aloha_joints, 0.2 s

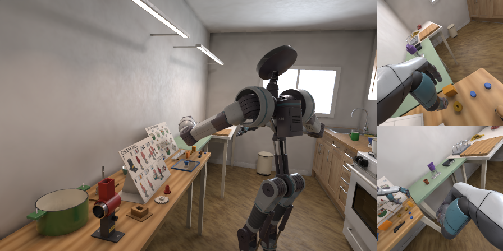R joints 31 64 -26 108 83 -42 51, 655 -293 1025, 2 79 -61, 97 -16 -18, 0, tips 30 54 100, 26 59 153, 8 54 93. L joints 68 23 -49 68 62 -64 -19, 863 76 937, -1 0 -100, -68 73 1, 54, tips 22 -21 153, 30 -95 154, 6 -95 154. Torso joints 544. Base. Camera -937 1157 1453, 86 -49 -17, -49 -87 4
[1.178, 0.400, -0.857, 1.186, 1.083, -1.109, -0.326, 0.45, 0.022, -0.021, 0.153, 0.030, -0.095, 0.154, 0.006, -0.095, 0.154, 0.546, 1.123, -0.450, 1.883, 1.455, -0.730, 0.898, 0.00, 0.030, 0.054, 0.100, 0.026, 0.059, 0.153, 0.008, 0.054, 0.093, 0.544, 0.000, 0.000, 0.000]

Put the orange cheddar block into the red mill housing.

[1.169, 0.384, -0.865, 1.187, 1.064, -1.098, -0.310, 0.38, 0.021, -0.025, 0.153, 0.030, -0.090, 0.154, 0.006, -0.090, 0.154, 0.546, 1.122, -0.451, 1.884, 1.454, -0.730, 0.898, 0.00, 0.030, 0.055, 0.100, 0.026, 0.060, 0.153, 0.009, 0.054, 0.093, 0.544, 0.000, 0.000, 0.000]
